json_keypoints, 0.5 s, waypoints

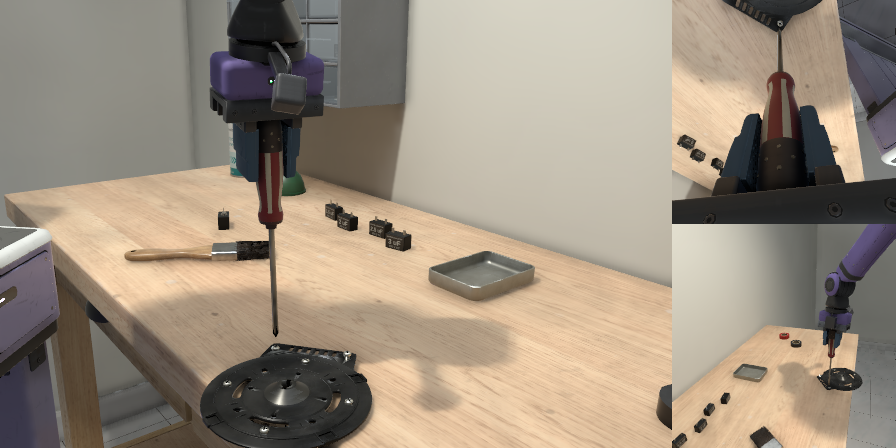R 690 104 208, -7 15 -99, -83 -55 -2, 27. Camera 836 -495 331, -12 95 -29, 99 13 1
{"arm": {"points": [698.9, 86.4, 326.1, 709.8, 117.1, 208.2, 670.4, 90.9, 207.3]}}

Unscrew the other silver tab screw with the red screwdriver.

{"arm": {"points": [683.7, 88.0, 326.4, 711.5, 98.0, 208.6, 677.5, 114.0, 207.9]}}
